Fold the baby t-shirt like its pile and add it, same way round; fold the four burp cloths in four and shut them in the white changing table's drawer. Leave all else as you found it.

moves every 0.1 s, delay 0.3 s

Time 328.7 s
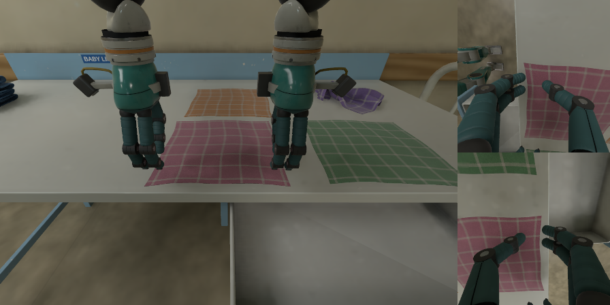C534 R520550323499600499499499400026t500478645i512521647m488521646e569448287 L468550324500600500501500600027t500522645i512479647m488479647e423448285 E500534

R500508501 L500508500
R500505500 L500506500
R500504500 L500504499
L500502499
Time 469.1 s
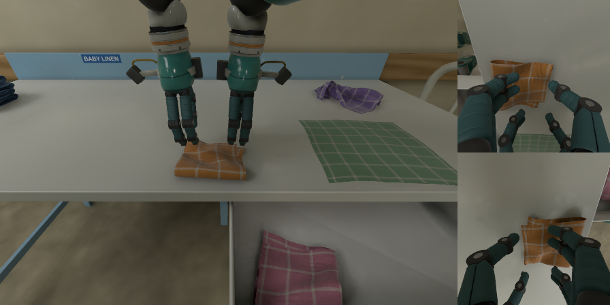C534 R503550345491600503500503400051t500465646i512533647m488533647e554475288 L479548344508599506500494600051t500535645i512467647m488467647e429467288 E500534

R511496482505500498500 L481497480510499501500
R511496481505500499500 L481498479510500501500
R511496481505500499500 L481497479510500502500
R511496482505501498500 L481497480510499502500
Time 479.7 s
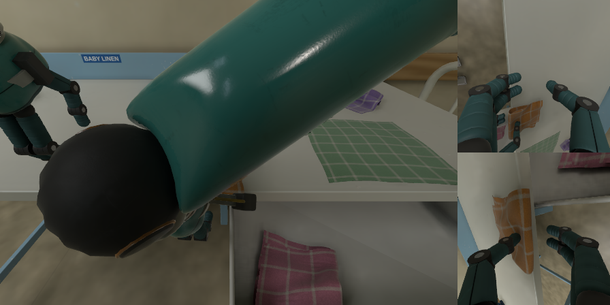C534 R487564311506575566494566425042t500470645i512529647m488529646e547481286 L440538321500590543500457590040t500529646i512472646m488473646e387443265 E500534

R500498501t500507498i500495499m500495499
R500498501t500505500i500496500m500496500
R500497501t500504500i500495500
R500497501t500503501m500497501
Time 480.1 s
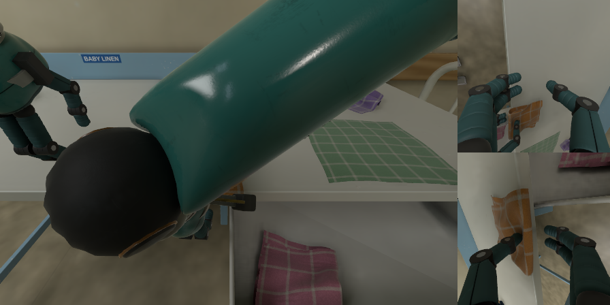C534 R487564311506575566494566425035t500473645i512525647m488526646e547482286 L440538321500590543500457590040t500529646i512472646m488473646e387443265 E500534

R500497501t500504500i500495500m500496500
R501498501t500504500i500496500m500496500
R501497500t500505500i500495500m500495500
R500497500t500504500i500496500m500496500
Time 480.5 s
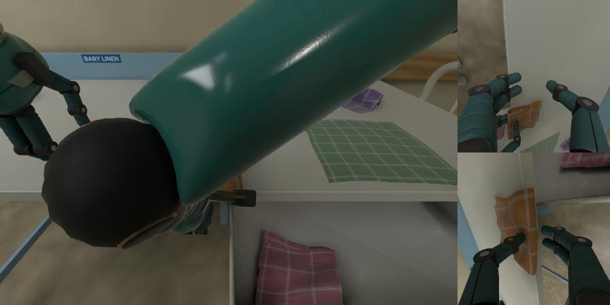C534 R487563312505575566494566425025t500478645i512519646m488521646e547481286 L440538321500590543500457590040t500529646i512472646m488473646e387443265 E500534

R500497500t500504500i500495500m500496500
R501497501t500505500i500495500m500496500
R500497501i500495500m500496500
R500497501t500505500i500495500m500496500
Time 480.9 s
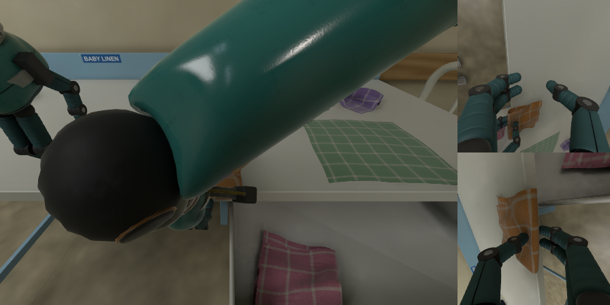C534 R487561312505575566494566425014t500484645i512514647m488516646e548480287 L440538321500590543500457590040t500529646i512472646m488473646e387443265 E500534

R500496501499500500500t500505500i500495500m500495500
R501491501495499500500t500505500i500495500m500495500
R502485501492498501500t500505500i500494500m500495500
R502481502490498501500t500506500i500493500m500494500
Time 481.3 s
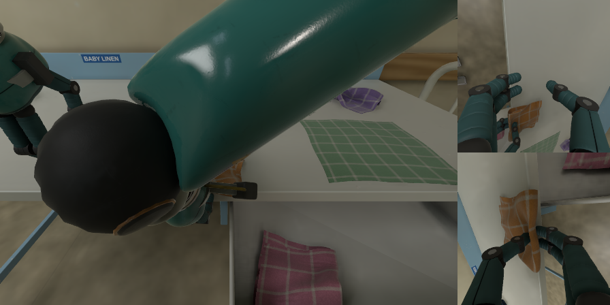C534 R487560312506575566494566425004t500489645i512509647m488512646e548479287 L440538321500590543500457590040t500529646i512472646m488473646e387443265 E500534

R502480502489498500500t500502499m500494499
R501480501489498500500i500495498m500493499e511480502
R501484501491498501500m500492498e509483501
R500491501495499501500t500507497i500492497m500496498e506491501
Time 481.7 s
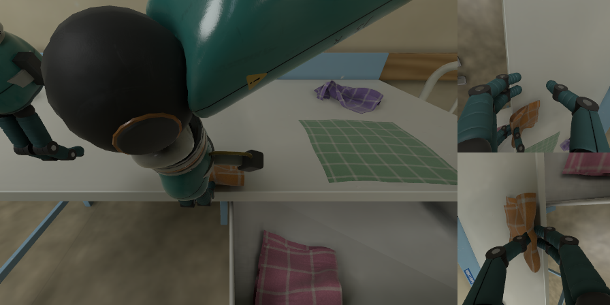C534 R488553313503582557496557418001t500490647i512507649m488509648e553474288 L440538321500590543500457590040t500529646i512472646m488473646e387443265 E500534

Rt500513495i500488495m500493496
Rt500519492i500484493m500489494
Rt500520491i500483492m500487494
hold
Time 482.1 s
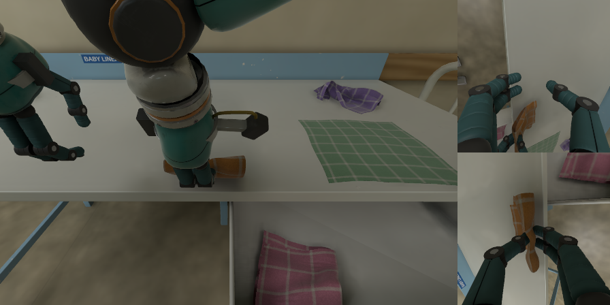C534 R488548313501588547497547412000t500489647i512506648m488506648e557467289 L440538321500590543500457590040t500529646i512472646m488473646e387443265 E500534

R500500500
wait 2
R503488499495497499500
R506477497490494499500
R507471496489492500500
